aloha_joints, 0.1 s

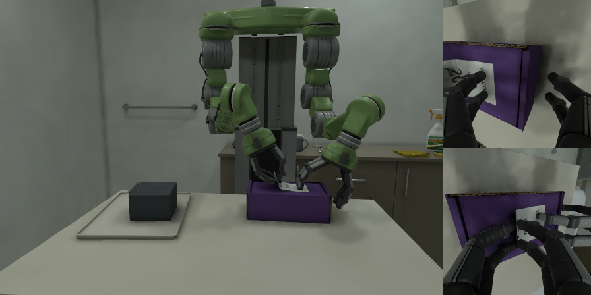R joints -15 -7 55 65 159 132 66, 488 30 102, -1 46 -89, -1 89 46, 0, tips 18 -6 145, 18 6 146, -18 6 146, -18 -5 145. L joints 8 -11 54 66 151 143 35, 489 151 62, 1 -42 -91, -1 91 -42, 98, tips 19 56 147, 18 -57 147, -18 -58 147, -18 57 147. Torso joints 721. Base. Camera 1388 -6 341, -98 -13 -17, -13 99 0
[0.145, -0.193, 0.949, 1.149, 2.627, 2.493, 0.614, 0.77, 0.019, 0.056, 0.147, 0.018, -0.057, 0.147, -0.018, -0.058, 0.147, -0.018, 0.057, 0.147, -0.270, -0.120, 0.965, 1.142, 2.771, 2.307, 1.147, 0.00, 0.018, -0.006, 0.145, 0.018, 0.006, 0.146, -0.018, 0.006, 0.146, -0.018, -0.005, 0.145, 0.721, 0.000, 0.000, 0.000]

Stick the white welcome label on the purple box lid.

[0.141, -0.186, 0.927, 1.150, 2.641, 2.467, 0.630, 0.77, 0.019, 0.056, 0.147, 0.018, -0.057, 0.147, -0.018, -0.057, 0.147, -0.018, 0.057, 0.147, -0.268, -0.118, 0.963, 1.140, 2.772, 2.305, 1.146, 0.00, 0.018, 0.002, 0.142, 0.018, -0.007, 0.140, -0.018, -0.009, 0.138, -0.018, 0.008, 0.139, 0.721, 0.000, 0.000, 0.000]
